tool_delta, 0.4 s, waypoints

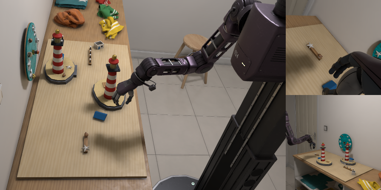R 60 862 953, 1 100 0, -95 1 -31, 29, tips 13 21 103, 19 63 105, 5 63 105, -8 34 55, -18 33 49. Base. Camera 1032, 11 64 76, 99 -17 0

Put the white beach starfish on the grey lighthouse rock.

R571639492500499515505t500495501i501500500m500500501r500500501l500500501 B500500500
